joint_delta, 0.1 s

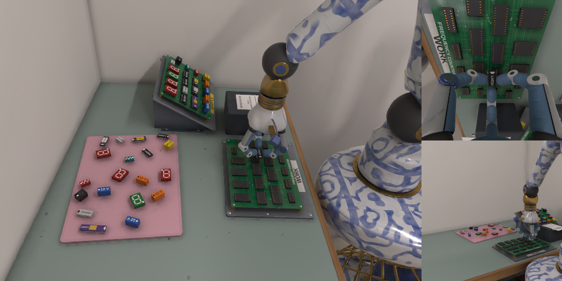R joints -2 8 -9 134 0 37 20, 373 -41 39, 2 -2 -100, 89 -46 3, 19, tips 0 -16 133, 14 10 132, -16 9 132. Torso joints 483. Base. Camera 524 604 594, -3 -78 -63, -100 0 6

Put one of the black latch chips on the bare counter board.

R502506499493502504499485t500502499i498497498m500500500 B500500500
